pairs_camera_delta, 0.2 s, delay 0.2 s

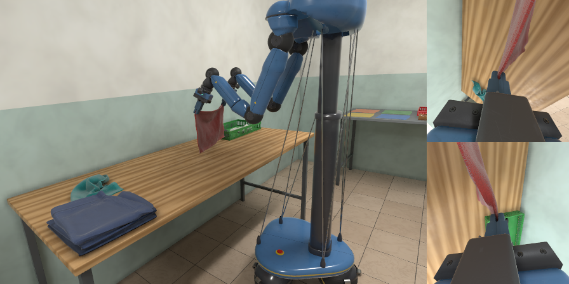R 71 -264 1775, -34 84 43, -82 -49 30, 4. L -95 -173 1464, -40 86 32, 79 50 -35, 4. Base. Camera 505, -5 -97 -26

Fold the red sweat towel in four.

R: position x=+0 y=+0 z=+0 rotation rx=+0.0 ry=+0.1 rz=+0.2 grip=-4 | L: position x=+0 y=+0 z=+0 grip=+2 | base forward=+0 left=+0 turn_left=+0.0
